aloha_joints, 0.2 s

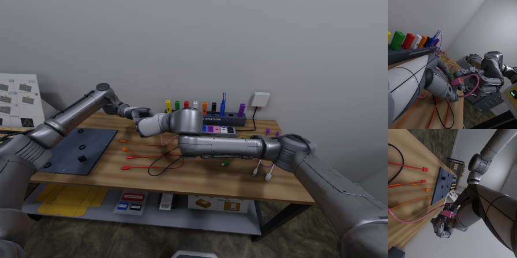R joints 64 22 -68 116 26 -43 -30, 558 226 185, 78 46 -42, -52 85 -4, 10, tips 15 32 134, 17 69 135, 7 47 80, -11 44 72. L joints 48 56 -36 77 147 -88 -1, 564 228 160, -79 -55 -26, -57 82 0, 3, tips 18 -38 122, 19 -65 123, 7 -49 68, -11 -47 60. Torso joints 652. Base. Head 4 42. Camera 139 8 557, 74 5 -68, 7 -100 0
[0.837, 0.980, -0.630, 1.337, 2.563, -1.539, -0.025, 0.03, 0.018, -0.038, 0.122, 0.019, -0.065, 0.123, 0.007, -0.049, 0.068, -0.011, -0.047, 0.060, 1.112, 0.381, -1.195, 2.020, 0.446, -0.754, -0.523, 0.10, 0.015, 0.032, 0.134, 0.017, 0.069, 0.135, 0.007, 0.047, 0.080, -0.011, 0.044, 0.072, 0.652, 0.000, 0.000, 0.000, 0.074, 0.737]

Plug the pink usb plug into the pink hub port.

[0.837, 0.980, -0.630, 1.337, 2.563, -1.538, -0.025, 0.00, 0.019, -0.052, 0.117, 0.022, -0.050, 0.116, 0.007, -0.049, 0.068, -0.011, -0.047, 0.060, 1.112, 0.382, -1.194, 2.022, 0.446, -0.755, -0.522, 0.10, 0.015, 0.032, 0.134, 0.016, 0.070, 0.135, 0.007, 0.047, 0.080, -0.011, 0.043, 0.072, 0.652, 0.000, 0.000, 0.000, 0.073, 0.737]
